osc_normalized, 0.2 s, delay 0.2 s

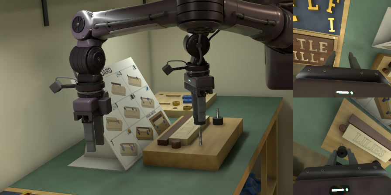R 321 118 136, 0 0 -100, 53 -85 0, 33. L 516 420 145, 0 0 -100, 0 -100 0, 42. Base. Camera 31 1461 514, 31 -92 -22, -95 -30 -6

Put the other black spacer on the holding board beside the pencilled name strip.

[-0.003, 0.002, -0.035, 0.000, 0.000, 0.000, 0.57, 0.000, 0.000, 0.000, 0.000, 0.000, 0.000, 0.24, 0.000, 0.000, 0.000]
